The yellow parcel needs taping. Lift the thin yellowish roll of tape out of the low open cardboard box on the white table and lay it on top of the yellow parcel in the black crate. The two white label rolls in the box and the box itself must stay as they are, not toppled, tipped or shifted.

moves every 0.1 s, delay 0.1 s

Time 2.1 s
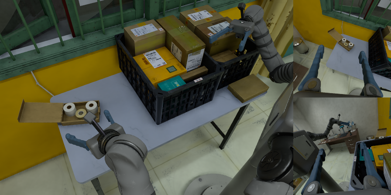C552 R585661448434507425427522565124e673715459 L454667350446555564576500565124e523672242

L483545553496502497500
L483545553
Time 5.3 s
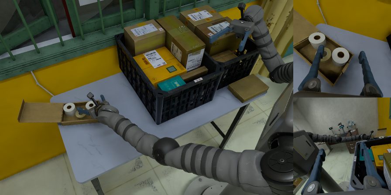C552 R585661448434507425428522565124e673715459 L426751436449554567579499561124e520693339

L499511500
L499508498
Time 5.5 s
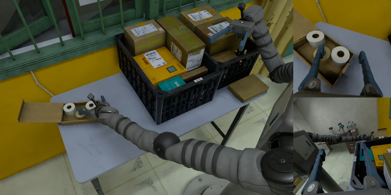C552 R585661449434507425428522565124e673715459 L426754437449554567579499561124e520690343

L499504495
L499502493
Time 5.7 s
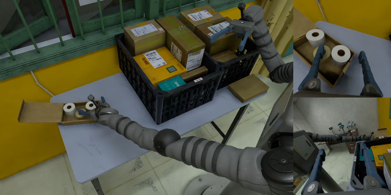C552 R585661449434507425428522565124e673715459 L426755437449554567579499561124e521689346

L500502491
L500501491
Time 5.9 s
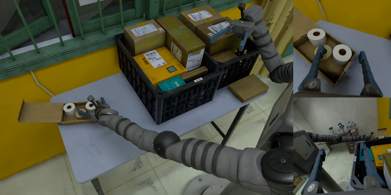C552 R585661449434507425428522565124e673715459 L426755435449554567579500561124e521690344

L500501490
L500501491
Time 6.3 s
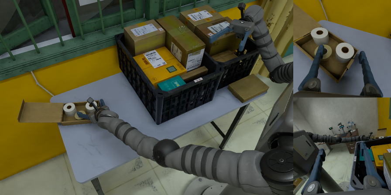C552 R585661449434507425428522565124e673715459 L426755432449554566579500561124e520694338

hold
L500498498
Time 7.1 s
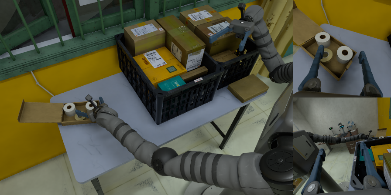C552 R585661449434507425428522565124e673715459 L425747431448554566579500562124e519697332

L479492487504488498500
L477497486504487498460
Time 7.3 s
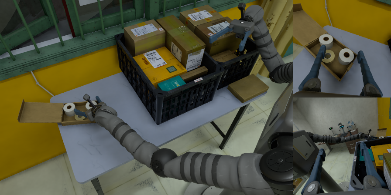C552 R585661449434507425428522565124e673715459 L422745429446554564575497566100e518697331

L480501488504488498460
L484502491503491499460
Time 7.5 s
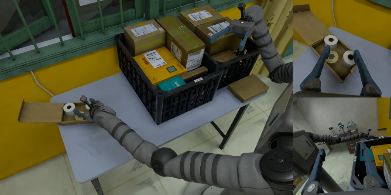C552 R585661449434507425428522565124e673715459 L419745426442553561570495571084e518696331

L490503494502494499460
L496502498501497500460
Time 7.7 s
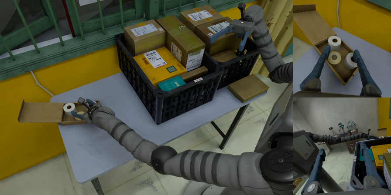C552 R585661449434507425428522565124e673715459 L416745425439552559566493575075e518696333

L499501499500499500460
L500500500500500500477
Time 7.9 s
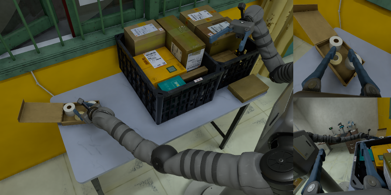C552 R585661449434507425428522565124e673715459 L415745425438552559565492576037e518695333

hold
hold
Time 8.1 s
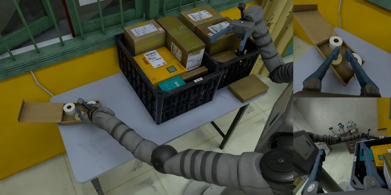C552 R585661449434507425428522565124e673715459 L415745425438552559565492576020e518695333

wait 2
L499506499500499501500
L498511499500499502500
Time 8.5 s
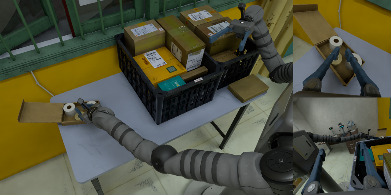C552 R585661449434507425428522565124e673715459 L415745425438552559565492575020e518695333

L498516499500499503500
L498517499
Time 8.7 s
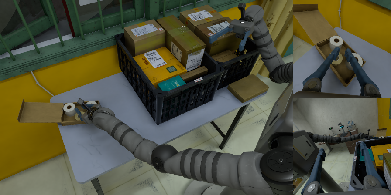C552 R585661449434507425428522565124e673715459 L415747424437552558565493576020e519695334

L499517500
L500516501
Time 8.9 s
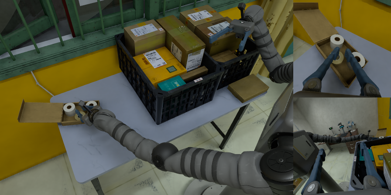C552 R585661449434507425428522565124e673715459 L415750424436551558565494576020e519695336

L501513501
L501511501
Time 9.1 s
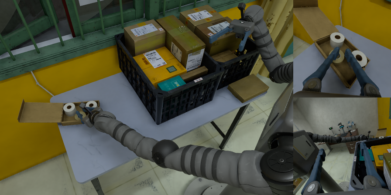C552 R585661449434507425428522565124e673715459 L415752424436550558565494576020e519693338

L501508501
L500506500
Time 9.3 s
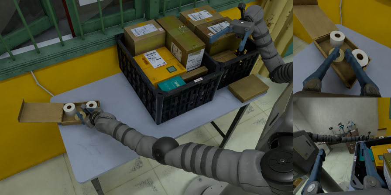C552 R585661448434507425428522565124e673715459 L415754425436550558565494576020e520692340

hold
hold
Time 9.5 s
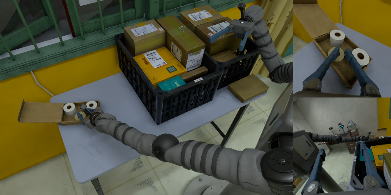C552 R585661449434507425428522565124e673715459 L415755425436550558565494576020e520690342

hold
hold
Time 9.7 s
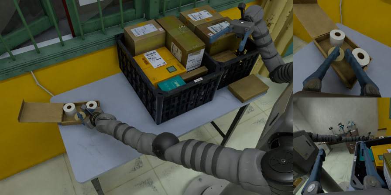C552 R585661449434507425428522565124e673715459 L415756425436550558565494576020e520690343

L500501500500500500480
hold
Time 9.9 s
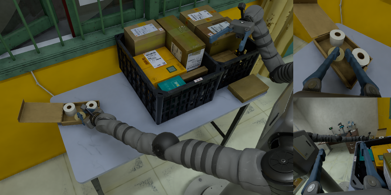C552 R585661449434507425428522565124e673715459 L415756425436550558565494576020e520690343

hold
hold
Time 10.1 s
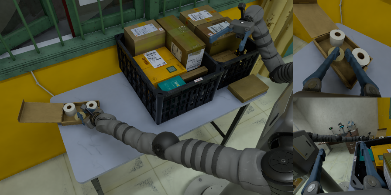C552 R585661449434507425428522565124e673715459 L415756425436550558565494576020e520689343

hold
hold
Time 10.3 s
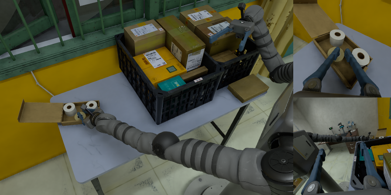C552 R585661449434507425428522565124e673715459 L415756425436550558565494576017e520689343

L500498500
L500495501501500500500
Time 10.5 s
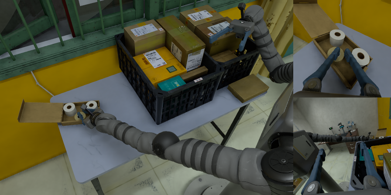C552 R585661449434507425428522565124e673715459 L415756425436550558564494576016e520689343

L500489502
L499480502
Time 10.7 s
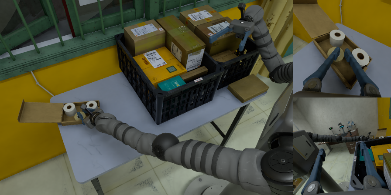C552 R585661449434507425428522565124e673715459 L415755425436550558564494576015e520690342

L499473501
L499467500
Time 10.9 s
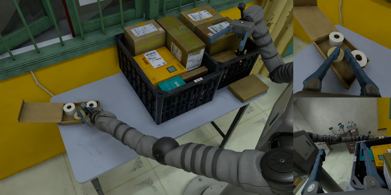C552 R585661449434507425428522565124e673715459 L415752425436550558564494576015e520692340

L501469500
L501472499
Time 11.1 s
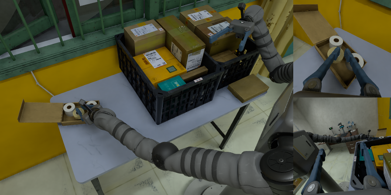C552 R585661449434507425428522565124e673715459 L415746425436550558564494576015e519695336

L501481499
L500489499
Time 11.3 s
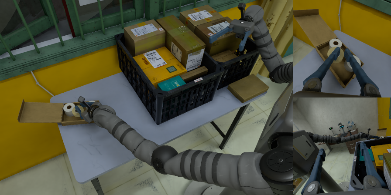C552 R585661449434507425428522565124e673715459 L415742425436550558564494576015e519696333

hold
hold
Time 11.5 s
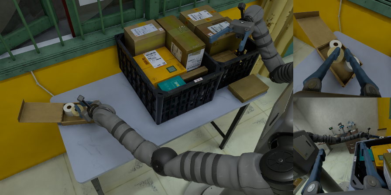C552 R585661449434507425428522565124e673715459 L415740425436550558564494576015e518696332

hold
L504491502e496499492
L509480505500501500500e491496484
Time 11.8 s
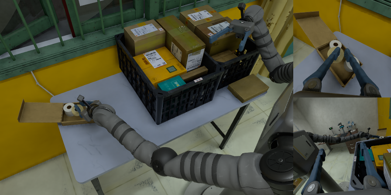C552 R585661449434507425428522565124e673715459 L415740425436550558564494576015e518696331

L517465509500502500500e481487473
L526455514500503500500e474477468
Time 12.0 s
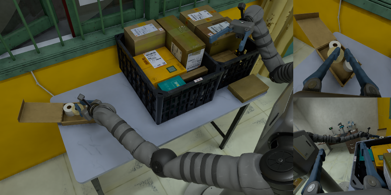C552 R585661449434507425428522565124e673715459 L416737426436550558564494576015e517696329

L534450517500505500500e471468469
L541451520500506499500e473464474
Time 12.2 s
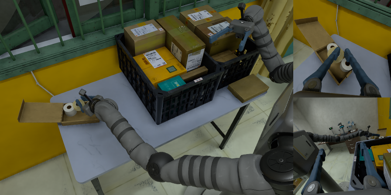C552 R585661449434507425428522565124e673715459 L419730428436549559565494576015e514693324

L545453521499506499500e476462482
L548455523499506499500e480463489
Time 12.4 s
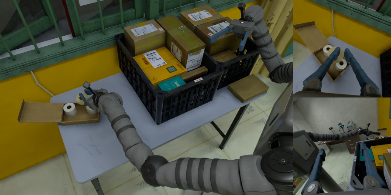C552 R585661449434507425428522565124e673715459 L426721431437549561567494574015e509688319

L551457525499507499500e484465496
L553460526499507499500e488467501
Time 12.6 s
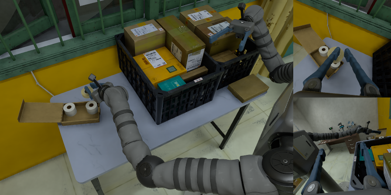C552 R585661449434507425427522565124e673715459 L433713435439549563570495572015e506682317

L554462527500507499500e490469506
L556464529500507499500e493470510
